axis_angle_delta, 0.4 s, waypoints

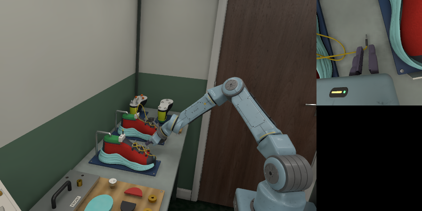R 620 -335 37, 71 -8 -70, -11 -99 1, 14. Camera 367 722 630, 19 -92 -33, -97 -22 7

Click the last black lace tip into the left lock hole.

position: 1.7 0.5 -1.7; rotation: -0.09 -0.49 -0.87 7.3
